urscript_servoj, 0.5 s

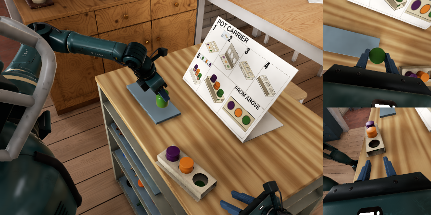R joints 53 5 -30 44 -94 96 -90, 531 2 55, -32 80 -50, 93 37 -1, 36. L joints 88 82 -91 115 -112 69 51, 465 406 129, 44 10 -89, 23 -97 1, 43. Torso joints 381. Camera 226 -325 769, 23 70 -68, 95 -30 0
servoj([0.9288, 0.0788, -0.5199, 0.7735, -1.6365, 1.6695, -1.5712]) # right
rq_move(171) # right
servoj([1.5312, 1.4343, -1.5960, 2.0131, -1.9561, 1.1977, 0.8879]) # left
rq_move(156) # left
set_torso([0.381])

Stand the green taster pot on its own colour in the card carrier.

servoj([1.5886, 1.2145, -1.6563, 2.1049, -1.9663, 1.2104, 0.9452]) # left
rq_move(174) # left
